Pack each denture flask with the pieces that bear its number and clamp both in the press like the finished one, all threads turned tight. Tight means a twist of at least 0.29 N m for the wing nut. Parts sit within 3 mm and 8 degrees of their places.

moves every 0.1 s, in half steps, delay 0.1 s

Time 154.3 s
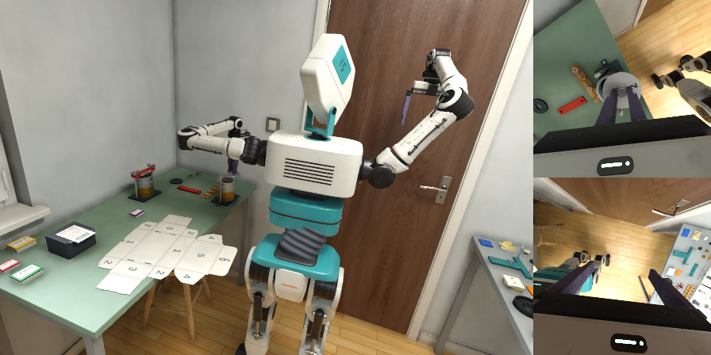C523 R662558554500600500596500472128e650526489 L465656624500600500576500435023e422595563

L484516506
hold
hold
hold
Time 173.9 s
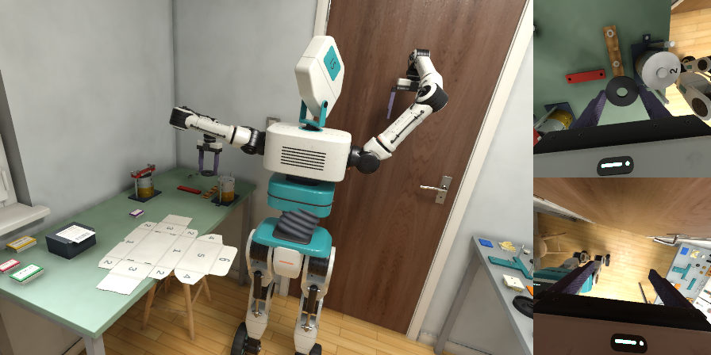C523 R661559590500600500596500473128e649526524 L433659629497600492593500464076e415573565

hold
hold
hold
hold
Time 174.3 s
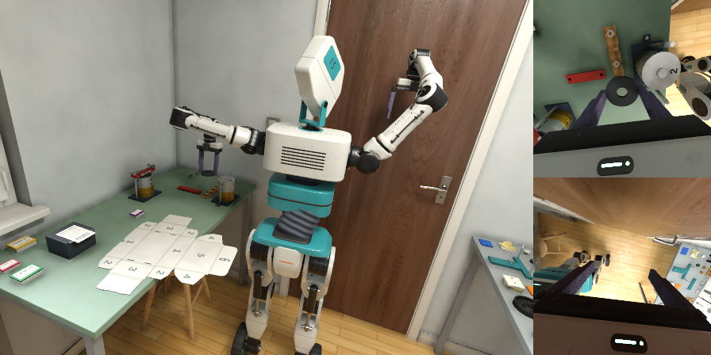C523 R661558589500600500596500473128e649526524 L433659629497600492593500464076e415573564

hold
hold
hold
hold
L516494498
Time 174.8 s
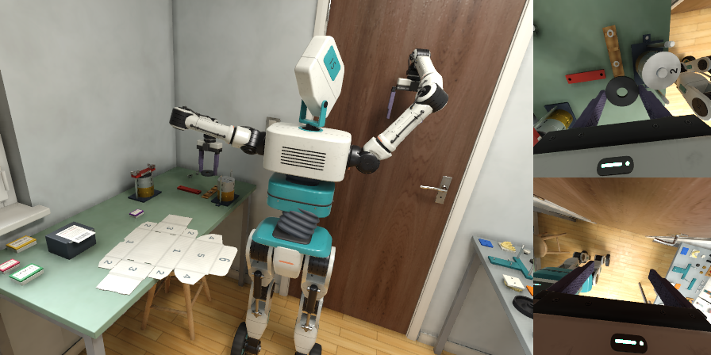C523 R661558589500600500596500473128e649526524 L433659629497600492593500464076e415573564

L536488496
L558490494500502500500
L571494491
L575500490
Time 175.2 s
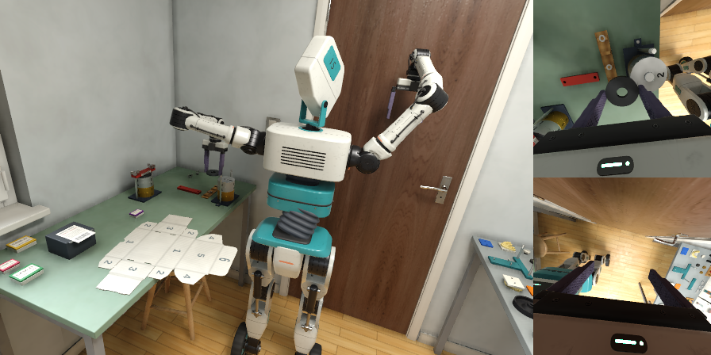C523 R661558589500600500596500473128e649526524 L444657628497600492593500463076e415574567

L574504492
L562504494
L544502495
L522500498
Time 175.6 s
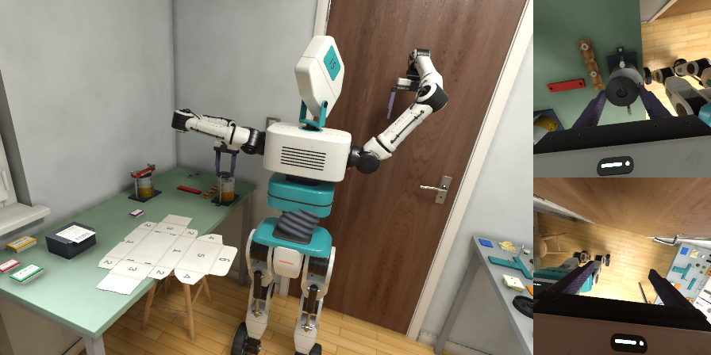C523 R661558589500600500596500473128e649526524 L458658626497600492593500463076e415578573

hold
hold
hold
hold
hold
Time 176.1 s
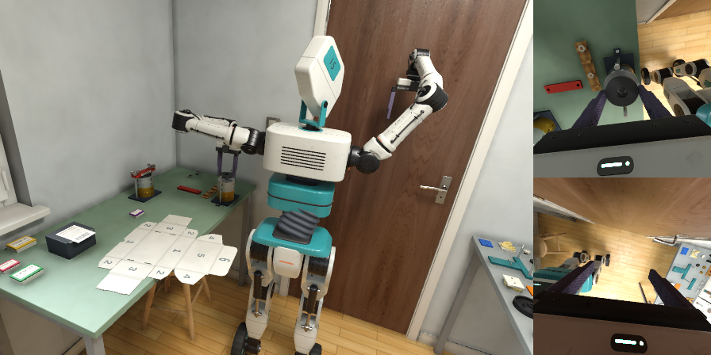C523 R661558589500600500596500473128e649526524 L458658626497600492593500463076e415578573

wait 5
L500510500
L500522500
L500524500
L500518500
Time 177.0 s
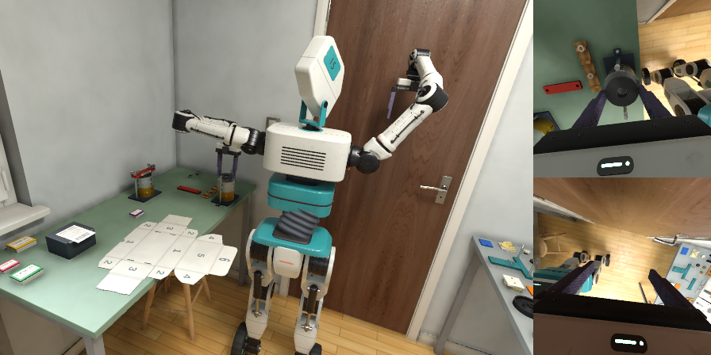C523 R661558589500600500596500473128e649526524 L458662626497600492593500464076e415578574

L500508500
hold
hold
L502500500500500500510
hold
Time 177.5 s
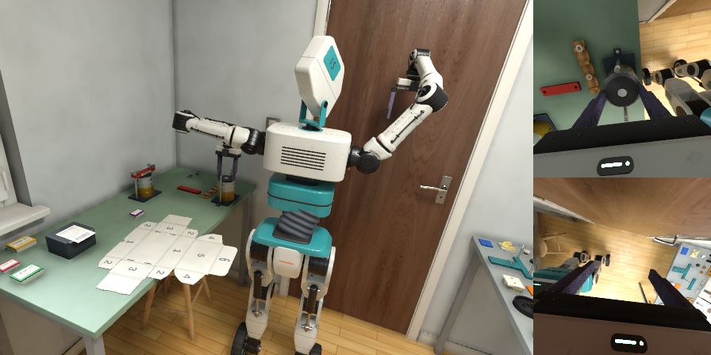C523 R661558589500600500596500473128e649526524 L458663626497600492593500464076e415579575

hold
hold
hold
hold
L500486500500506500500
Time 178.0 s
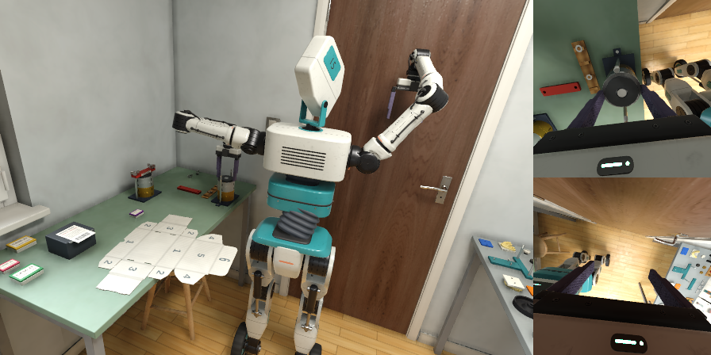C523 R661558589500600500596500473128e649526524 L458663626497600492593500464086e415579575

L500462500502516500500
L477454508502530500500
L438468520502546500500
L413488529502556498500e501486470
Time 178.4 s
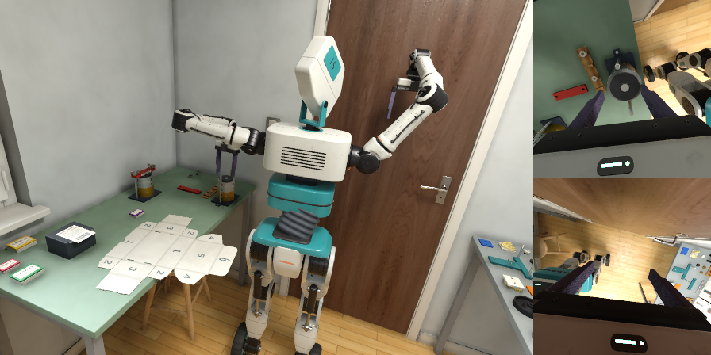C523 R661558589500600500596500473128e649526524 L450655629496600495579500439086e415576570

L409508530502560498500e499492474
L413522529502562498500
L417530529502562498500
L418538527504560498500
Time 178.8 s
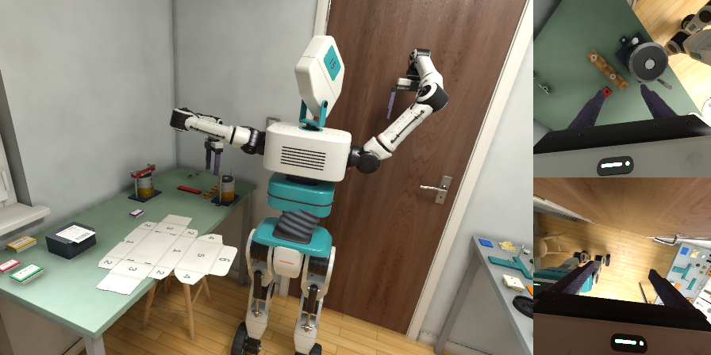C523 R661558589500600500596500473128e649526524 L433659635497600497549499413086e415575567

L420542526504560498500
L424546524502562500500
L428552526502562500500
L432556523502560498500
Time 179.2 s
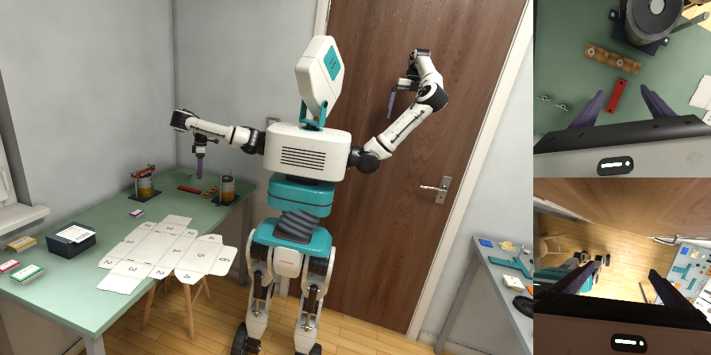C523 R661558589500600500596500473128e649526524 L416670640498600500505500400086e415577570

L438560520502558498500
L451556517500552498500
L467546511500540500500
L481530506500524500500
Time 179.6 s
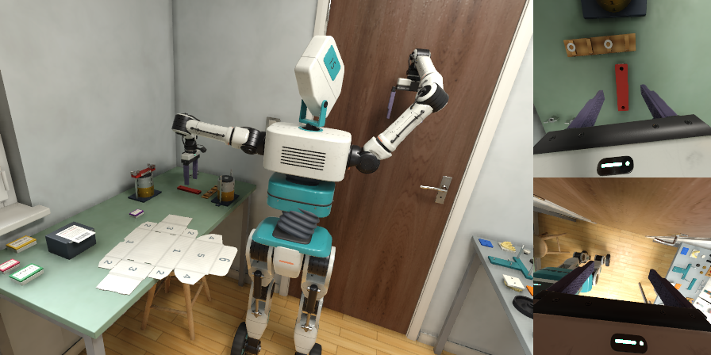C523 R661558589500600500596500473128e649526524 L405682644500600500468500405086e415583576

L492512503502510500500
hold
hold
L500500500
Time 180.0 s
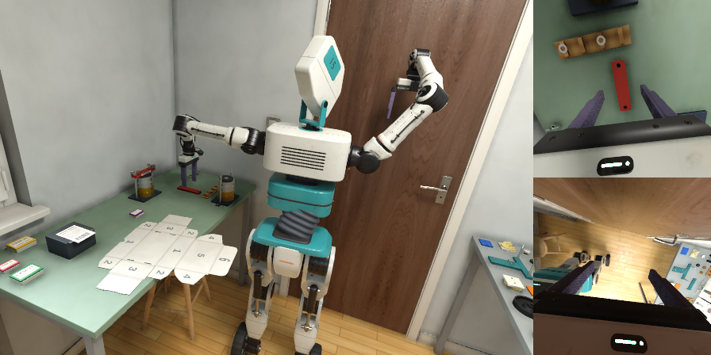C523 R661558589500600500596500473128e649526524 L404683644500600500464501407086e415583577

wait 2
L500506500500500500460
L498512502500500500460
L498518502500500500460
L500520500
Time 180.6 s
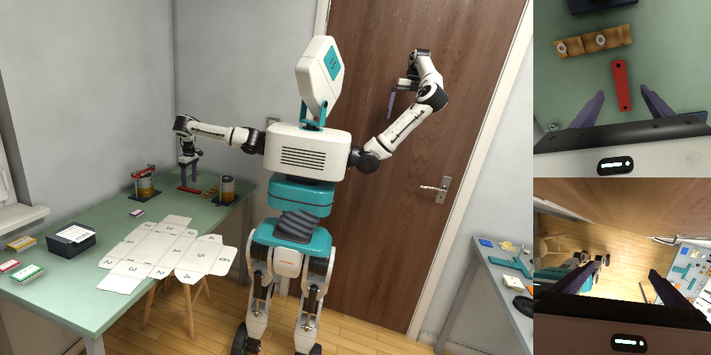C523 R661558589500600500596500473128e649526524 L404685645500600501464501407086e415584578

L500520500
L500520500498498500473
L500522500
L500522500
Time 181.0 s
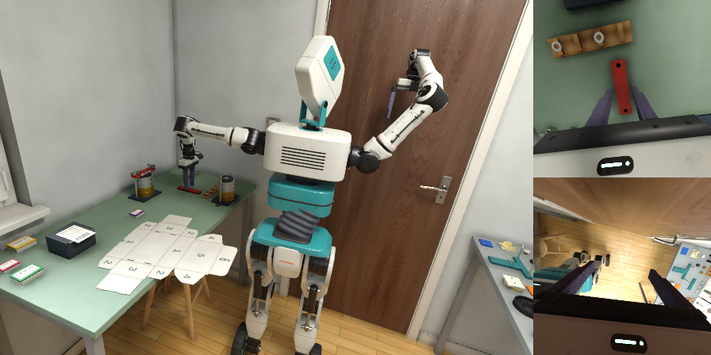C523 R661558589500600500596500473128e649526524 L404690645500600500464500407046e415586580

L500520500
L500520500
L500514500
hold
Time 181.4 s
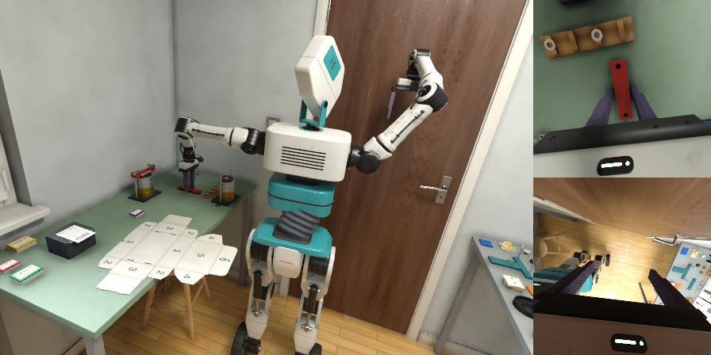C523 R661558589500600500596500473128e649526524 L404694644500600499464500407044e415588582

hold
hold
L500498500502500502484
hold
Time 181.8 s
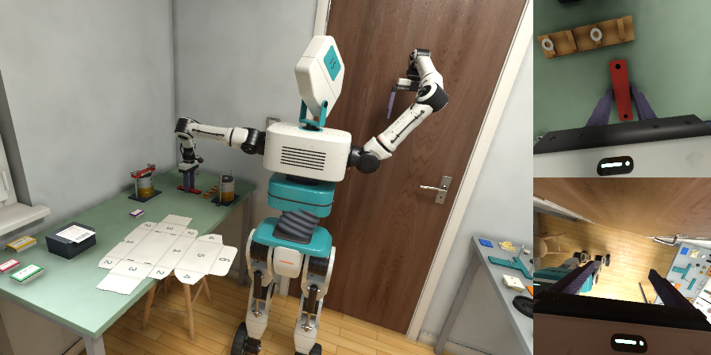C523 R661558589500600500596500473128e649526524 L404694645500600500464500407044e415587582

L500500500500500500500
hold
hold
hold
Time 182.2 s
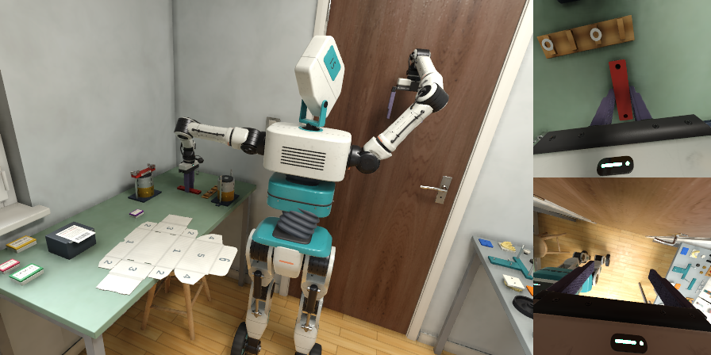C523 R661558589500600500596500473128e649526524 L404694644500600500464500407034e415587581

L500488500
L500468500500498500492
L508442499500482500500
L523422492500460500500
L539418488500444500500
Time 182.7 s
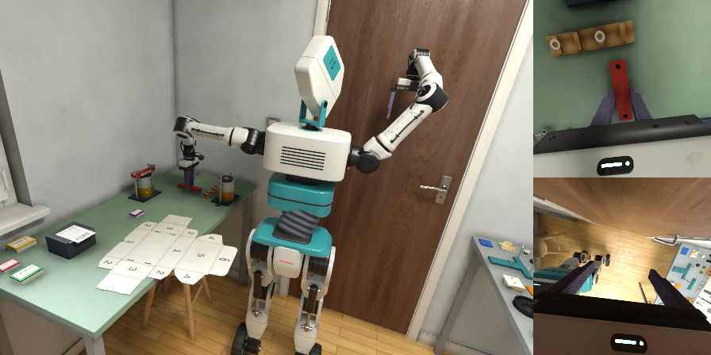C523 R660558589500600500596500473128e649526524 L405686644500600500474500403034e415583577

L552426483500438498500e498474458
L562434480500436498500
L568440477500436498500
L574444476498436498500
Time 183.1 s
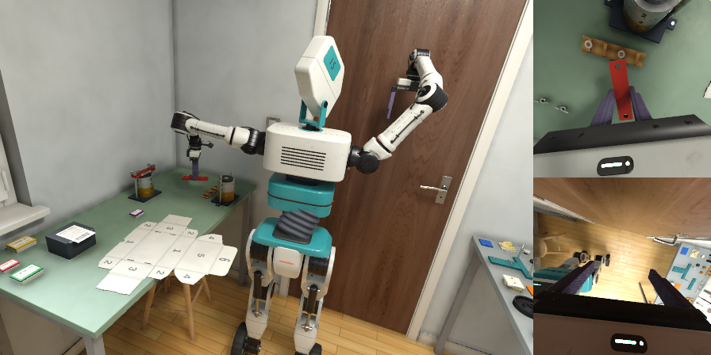C523 R660558589500600500596500473128e649526524 L417670640500600501521501402034e415577568

L576448476498436498500
L578450474500436498500
L578452474500436498500
L578454474500436498500
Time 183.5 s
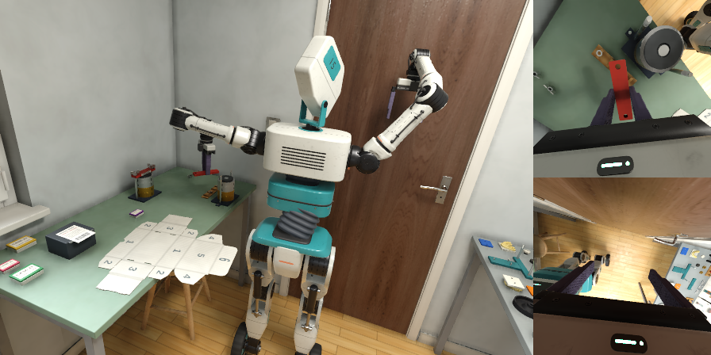C523 R661558589500600500596500473128e649526524 L433659635500600501564500423034e415572563

L578460476498438498500
L568468479498446498500e498506502
L554478482500458498500
L535488488500474500500
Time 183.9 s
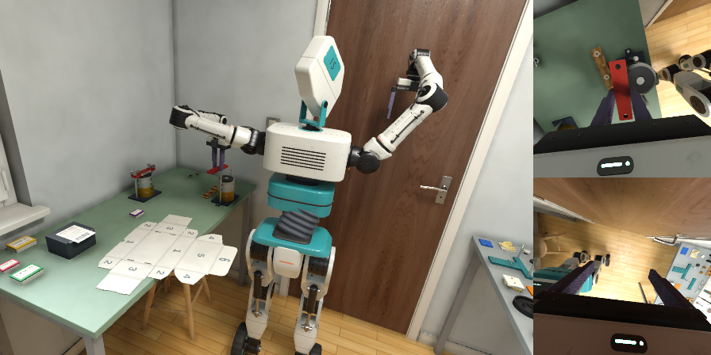C523 R661558589500600500596500473128e649526524 L449651630500600500590500457034e415572563

L516496494
L504498500500498498500
hold
hold
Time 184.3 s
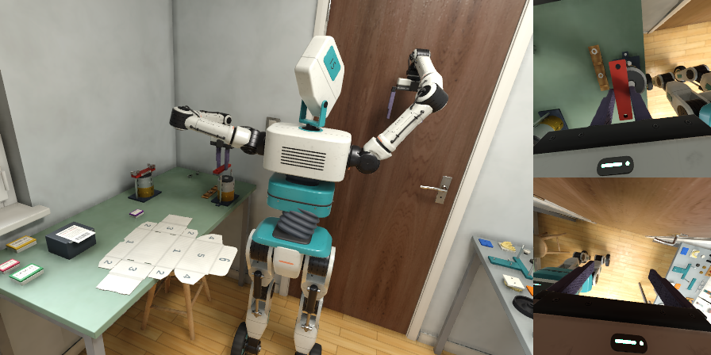C523 R661558589500600500596500473128e649526524 L452651629501600500593500464034e415572563

hold
hold
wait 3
L514500497
L527504491
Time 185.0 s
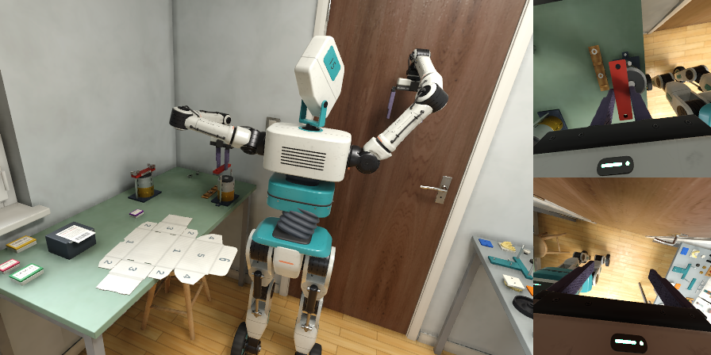C523 R661558589500600500596500473128e649526524 L452651629501600500593500464034e415573564

L531506489
L525506491
L514504495
L504506498
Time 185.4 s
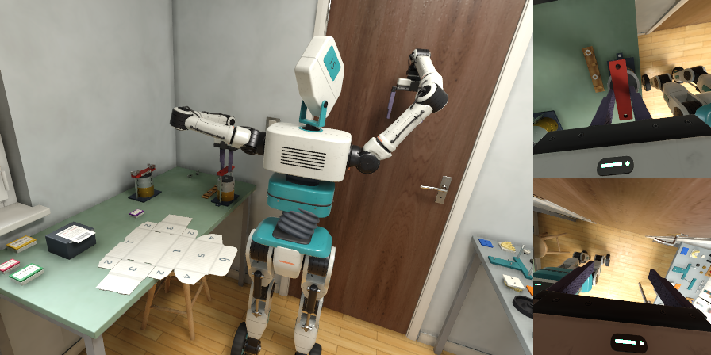C523 R661558589500600500596500473128e649526524 L458652627501600500593500464034e415573566

L500514500
L500520500
L500522500
L500524500
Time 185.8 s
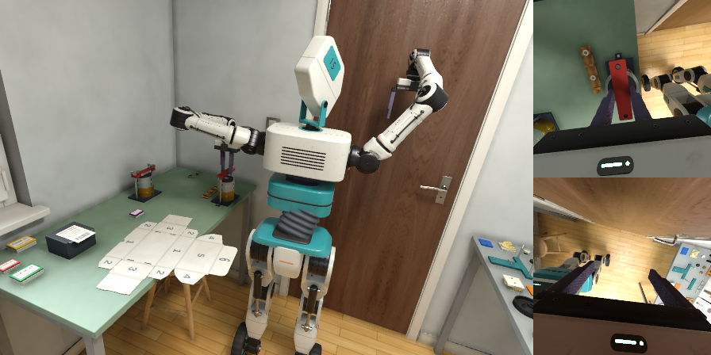C523 R661558589500600500596500473128e649526524 L458656627501600500593499464034e415573567

L502524498
L500520500
L500510500
hold
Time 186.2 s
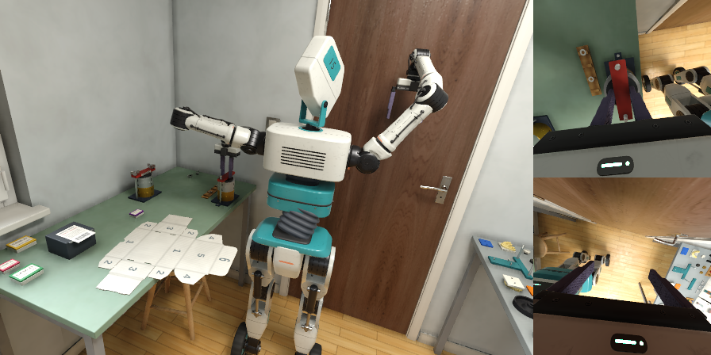C523 R661558589500600500596500473128e649526524 L458661627501600500593500464034e415574568

hold
L500502500500500500510
L500502500500500500508
hold
hold
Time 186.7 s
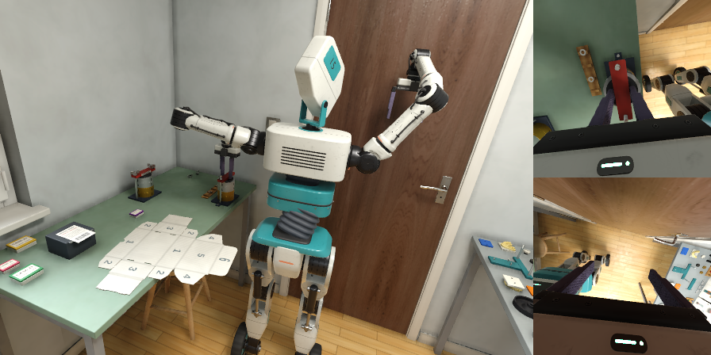C523 R661558589500600500596500473128e649526524 L458662627500600500593500464044e415574568

L500496500
L500480500500508500500
L499462506500518500500
L484464540498536500500
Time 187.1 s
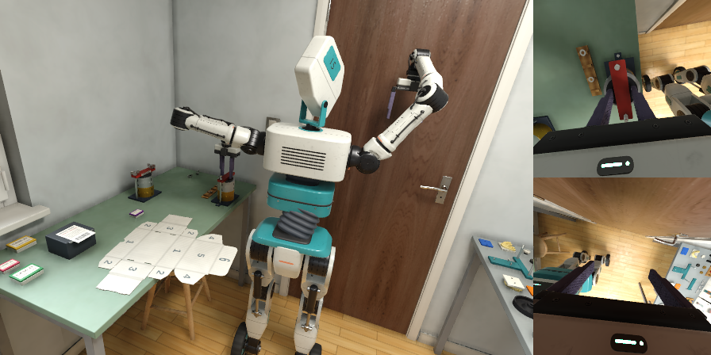C523 R661558589500600500596500473128e649526524 L458659627500600500592500460042e415574567

L470478576498552500500
L458500581500558500500
L448520564502560500500
L446542538502560502500
